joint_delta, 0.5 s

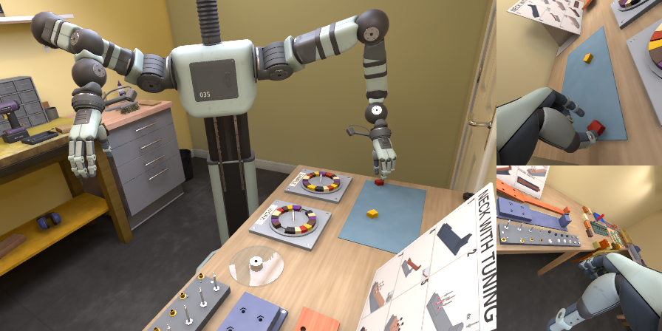R joints 140 45 49 115 57 5 -25, 518 -231 272, 0 0 -100, 100 0 0, 81, tips 13 -10 103, 18 89 104, 3 90 105, -11 90 102. L joints 130 55 -59 112 -58 11 -72, 267 508 38, 1 -1 -100, -100 -4 -1, 17, tips 13 -19 104, 13 -60 105, 5 -36 62, -8 -34 55. Torso joints 823. Base. Camera 1124 117 526, -90 -3 -43, 1 100 -9

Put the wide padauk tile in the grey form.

L500508495490497498507499t500500500i501500500m500500500r500500500 B500500500
